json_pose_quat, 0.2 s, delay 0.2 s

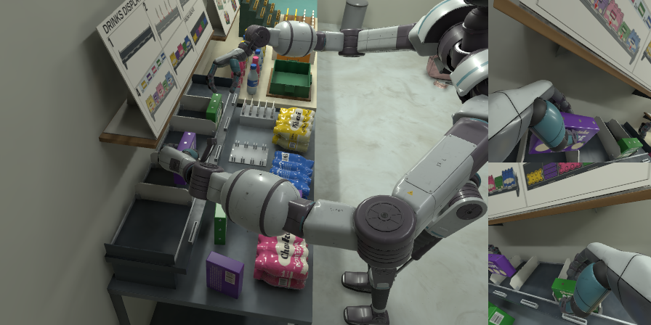R 798 -202 298, -5 67 -74, 100 4 -3, 50, tips 21 23 153, 30 94 154, 6 93 154. L 847 209 307, 2 -88 -48, -100 -1 -1, 31, tips 21 -32 153, 29 -84 154, 5 -84 155. Base. Camera 562 1095 1089, 8 -74 -67, -99 -15 5
{"right": {"position": [0.798, -0.202, 0.298], "rotation": [0.272, -0.648, -0.669, -0.239], "gripper": 0.050, "thumb": [0.021, 0.023, 0.153], "index": [0.030, 0.094, 0.154], "middle": [0.006, 0.093, 0.154]}, "left": {"position": [0.847, 0.209, 0.307], "rotation": [0.352, 0.611, -0.607, 0.367], "gripper": 0.031, "thumb": [0.021, -0.032, 0.153], "index": [0.029, -0.084, 0.154], "middle": [0.005, -0.084, 0.155]}, "base": [0.000, 0.000, 0.000]}

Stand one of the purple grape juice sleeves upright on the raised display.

{"right": {"position": [0.798, -0.202, 0.299], "thumb": [0.021, 0.022, 0.153], "middle": [0.006, 0.094, 0.155]}, "left": {"position": [0.849, 0.211, 0.294], "rotation": [0.363, 0.603, -0.600, 0.380], "gripper": 0.016, "thumb": [0.025, -0.067, 0.140], "index": [0.029, -0.061, 0.147], "middle": [0.006, -0.072, 0.150]}}
